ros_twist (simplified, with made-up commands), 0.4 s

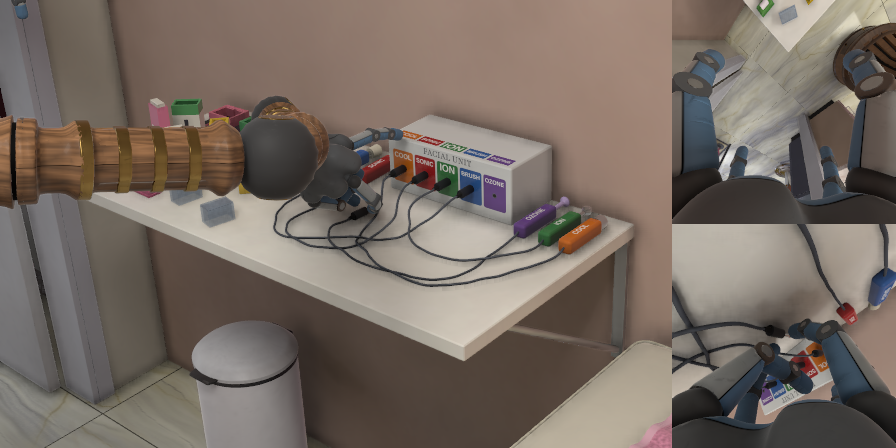R 922 -163 908, 64 -2 -77, 77 -4 64, 85, tips 0 35 122, 22 0 179, 0 139 161, -22 0 179. L 662 543 1244, 0 0 -100, 0 -100 0, 195, tips 0 110 179, 110 0 179, 0 -110 179, -110 0 179. Base. Camera -385 -1433 1783, 62 64 -45, 69 -72 -7

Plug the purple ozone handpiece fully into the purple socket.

right_twist: {linear: {x: -0.031, y: 0.003, z: -0.026}, angular: {x: 0.08, y: 0.34, z: -0.04}}
right_gripper: {position: 0.085}
right_thumb: {thumb_x: 0.000, thumb_y: 0.000, thumb_z: 0.000}
right_index: {index_x: 0.000, index_y: 0.000, index_z: 0.000}
right_middle: {middle_x: 0.000, middle_y: 0.000, middle_z: 0.000}
right_ring: {ring_x: 0.000, ring_y: 0.000, ring_z: 0.000}
left_twist: {linear: {x: 0.000, y: 0.000, z: 0.000}, angular: {x: 0.00, y: 0.00, z: 0.00}}
left_gripper: {position: 0.195}
left_thumb: {thumb_x: 0.000, thumb_y: 0.000, thumb_z: 0.000}
left_index: {index_x: 0.000, index_y: 0.000, index_z: 0.000}
left_middle: {middle_x: 0.000, middle_y: 0.000, middle_z: 0.000}
left_ring: {ring_x: 0.000, ring_y: 0.000, ring_z: 0.000}
cmd_vel: {linear: {x: 0.000, y: 0.000}, angular: {z: 0.000}}
